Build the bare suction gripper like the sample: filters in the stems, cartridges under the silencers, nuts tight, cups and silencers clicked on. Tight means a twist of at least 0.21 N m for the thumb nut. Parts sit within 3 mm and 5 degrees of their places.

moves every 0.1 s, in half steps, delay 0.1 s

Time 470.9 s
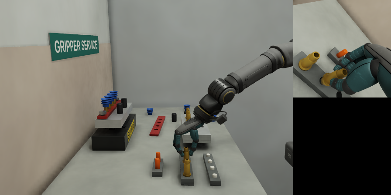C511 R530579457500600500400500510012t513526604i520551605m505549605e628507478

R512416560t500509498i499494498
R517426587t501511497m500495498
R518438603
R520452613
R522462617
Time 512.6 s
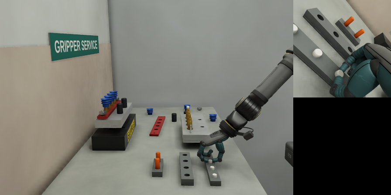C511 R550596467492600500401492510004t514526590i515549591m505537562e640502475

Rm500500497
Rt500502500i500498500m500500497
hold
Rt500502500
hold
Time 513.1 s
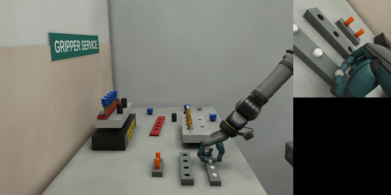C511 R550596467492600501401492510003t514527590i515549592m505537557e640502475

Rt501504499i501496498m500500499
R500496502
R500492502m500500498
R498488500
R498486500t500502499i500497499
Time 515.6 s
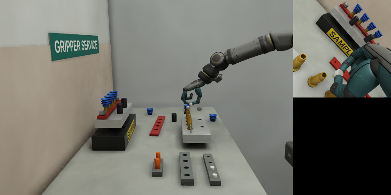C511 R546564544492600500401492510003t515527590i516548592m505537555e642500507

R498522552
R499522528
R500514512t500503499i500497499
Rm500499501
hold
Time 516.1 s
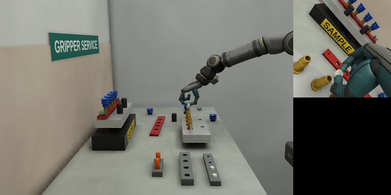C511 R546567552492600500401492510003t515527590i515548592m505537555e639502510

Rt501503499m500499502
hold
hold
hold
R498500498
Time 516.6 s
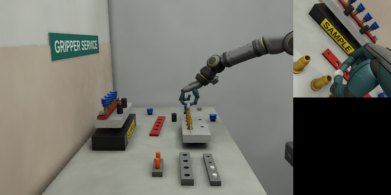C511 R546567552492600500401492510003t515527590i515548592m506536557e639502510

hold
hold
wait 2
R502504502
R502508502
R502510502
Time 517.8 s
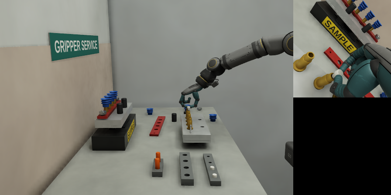C511 R546571551492600500401492510003t515527590i515548592m506536557e638503511

R500510500
R500512500
R500512500
R500510500
R500506500
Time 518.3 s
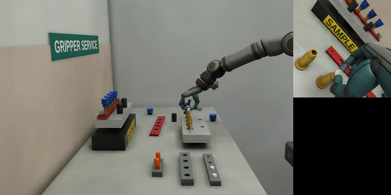C511 R546573551492600500401492510003t515527590i515548592m506536557e638503512

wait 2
Rt500502499i501498499
R500498502t500501500i500499500
Rt500499500i500501500
Rt500498500
R498498500t500498500i500502500
Rt500497500i500503500
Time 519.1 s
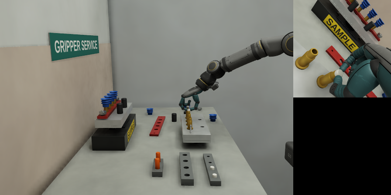C511 R546573551492600500401492510005t515525590i515550593m505536557e638503512

Rt500496500i499504500
Rt500498500i499505499m500500502
R500498500t500501500i500503499m500500504
R500486500i500501499m500500504
R500470494m500500503
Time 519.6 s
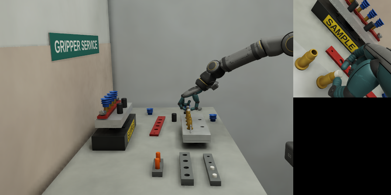C511 R546572551492600500401492510010t515524591i515555592m505536560e638503511

R499456476m500500502
R500452452
R503464418
R506480392
R505498378
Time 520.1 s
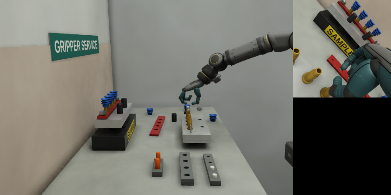C511 R546564538492600501401492510009t515524590i515555591m505536562e644499504

R505510374
R505522372
R505526372
R505530374
R505532376
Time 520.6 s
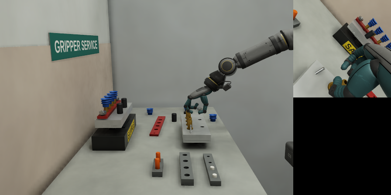C511 R547569509492600501401492510009t515524590i515555591m505536562e649496495

R505536376
R505538376
R505542376
R505544378
R505546380
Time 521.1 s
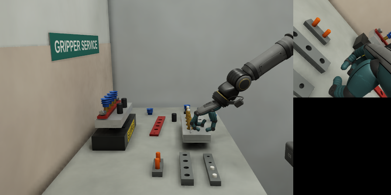C511 R549578480492600501401492510009t515524590i515555591m505536562e647497489

R506548386
R504546398
R503542414
R502536438
R502530458
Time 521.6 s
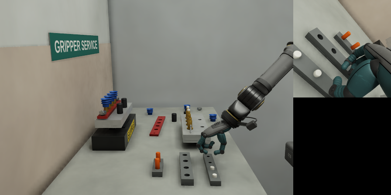C511 R550588457492600501401492510009t515524590i515555591m505536562e641500480

R501518480500500500500
hold
hold
R500500502
hold
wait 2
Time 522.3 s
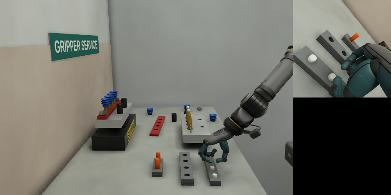C511 R550590455492600501401492510009t515524590i515555591m505536562e640501478

hold
hold
R500498504
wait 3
R496510502
R494520502
R494528502
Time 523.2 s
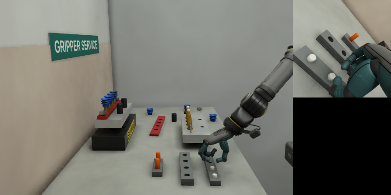C511 R550591455492600501401492510009t515524590i515555591m505536562e639501477

R498526502
R500522502
R500514502
hold
hold
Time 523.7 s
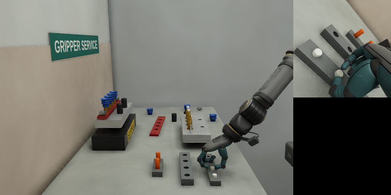C511 R549596455492600501401492510009t515524590i515555591m505536562e637503475

R498502502t500499501
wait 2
Rt500504500i501495500
hold
Ri500495500
Ri500495500
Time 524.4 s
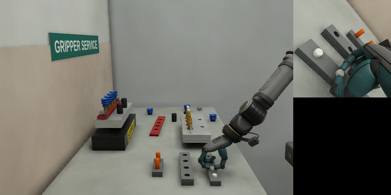C511 R549596455492600501401492510004t514527590i515551592m505536562e637503475

Rt500498500i500499499
Rt500501499i500497498m500500498
R500502502m500500497
Rt501503500i501497499
Rm500500497
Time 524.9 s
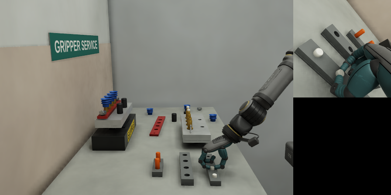C511 R549597455492600501401492510003t514527589i515549591m506536559e637503474

Ri501497499m500500497
Ri500496499
Rm500500497
R498500502
R498498502
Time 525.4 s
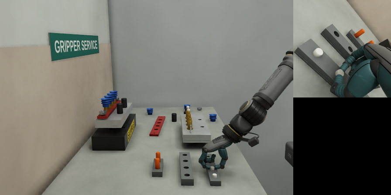C511 R549596455492600501401492510003t515527590i515549592m506536555e637503475

R500494502
R500488502
R500484500t500502499i501498499m500501500
R500482500i500498499m500501501
R498478504
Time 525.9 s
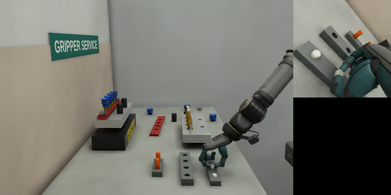C511 R549594455492600501401492510004t515527590i515549592m506537555e638502476

R497472514m500500502
R497466530
R498460548
R497456570
R495452588
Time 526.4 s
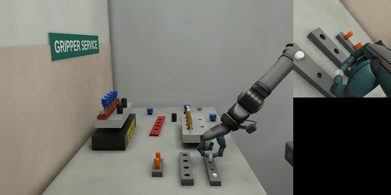C511 R549586463492600501401492510004t515527590i515549592m506537557e642499482

R494452604
R492452612
R494454618
R492456618
R493460620
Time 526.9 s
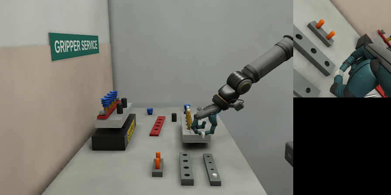C511 R547575488492600501401492510004t515527590i515549592m506537557e648496491

R493462620
R493466620
R491466622t500504499i501497499
R491472622m500500499
R493476620i501496498
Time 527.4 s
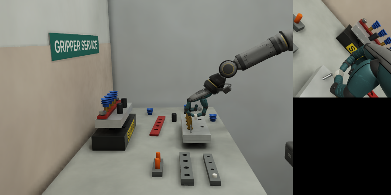C511 R546568515492600501401492510003t515527590i516549592m506537557e647497498

R494482610m500500498
R494490598
R495500578
R496510556
R499514534
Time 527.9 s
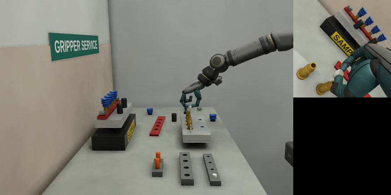C511 R544566536492600501401492510003t515527590i516549592m506537555e643499505

R499510516t500502499i500497499
Rm500500501
Rm500500502
hold
hold
hold
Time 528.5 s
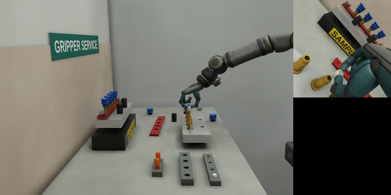C511 R544567538492600501401492510003t515527590i515549592m506537557e642500506

hold
R500500498
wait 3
R498500502
R498504502
R498508502
R498512502
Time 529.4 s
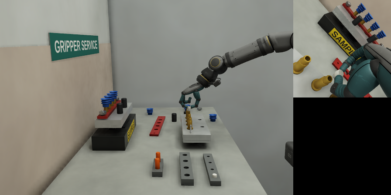C511 R544568538492600501401492510003t515527590i515549592m506537557e642500506

R500512502
R500512502
R500512500
R500512500
R500512500
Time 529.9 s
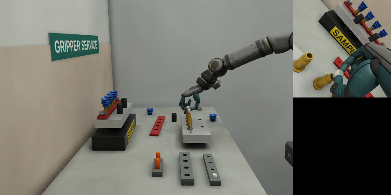C511 R544570538492600501401492510003t515527590i515549592m506537557e641500507

R500510500
R498510500
R498510500
R500512502
hold
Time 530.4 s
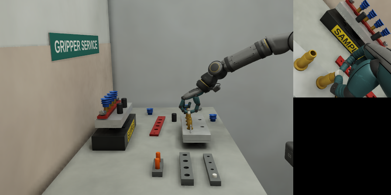C511 R544573538492600501401492510003t515527590i515549592m506537557e640501507

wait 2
R500500500i501498499
R498498500t500501500i500499500
Rt500499500i500501500
Rt500498500
Rt500498500i500502500
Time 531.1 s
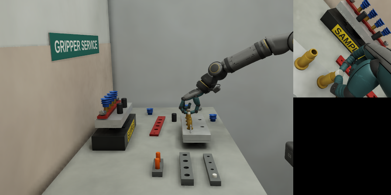C511 R544573538492600501401492510005t514526590i515550592m506537557e640501507

Rt500497500i500503500
Rt500497500
R500496500t500499500i499504500m500500502
R502484500m500500504
R502468496
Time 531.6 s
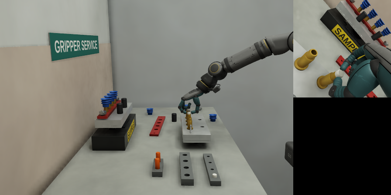C511 R544573538492600501401492510010t514523590i515554592m506537558e641501507

R503454476m500500503
R502450452m500500502
R503464420i500500499
R504482396
R505500378
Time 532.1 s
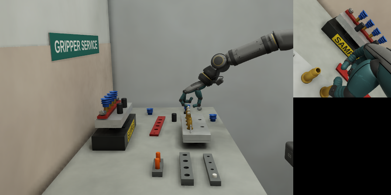C511 R545564525492600501401492510010t514524590i514555591m506537562e646497500

R505512372
R505520372
R505526374
R505530376
R505532376
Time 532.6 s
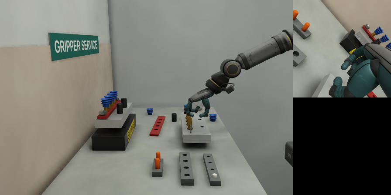C511 R546569496492600501401492510010t514524590i514555591m506537562e649496493

R505536376
R505538378
R505542380
R505544380
R504546382
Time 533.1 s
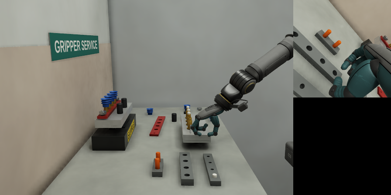C511 R547578467492600501401492510010t514524590i514555591m506537562e644498487

R506546386
R504544400
R503542416
R502538438
R502530458
